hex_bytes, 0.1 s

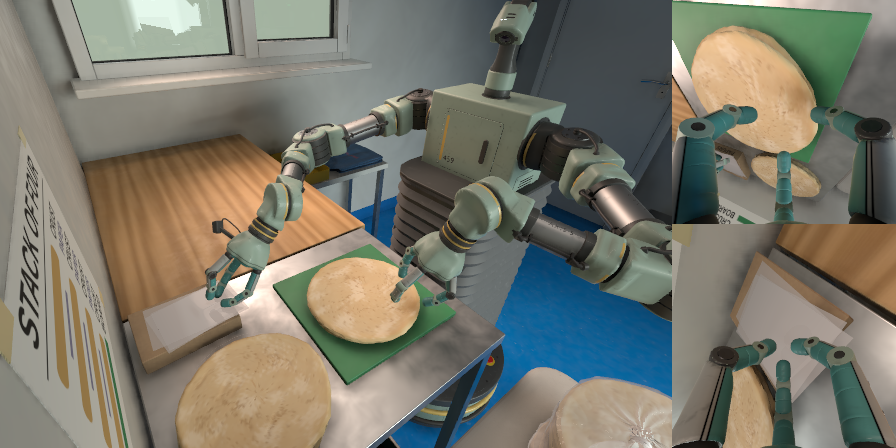R -231 529 518, -54 70 -46, 54 71 45, 21, tips 0 -19 147, 16 8 146, -16 8 146. L 161 492 506, -36 92 12, 87 38 -31, 67, tips 0 42 144, 36 -21 144, -36 -21 144. Base. Camera 583, 1 55 83, 100 -3 0

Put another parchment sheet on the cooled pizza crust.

8047F47AB8597FB804D608008008008008008007F480A80C73B78B82A8067C977E7E8800800800800800800800800800800800800
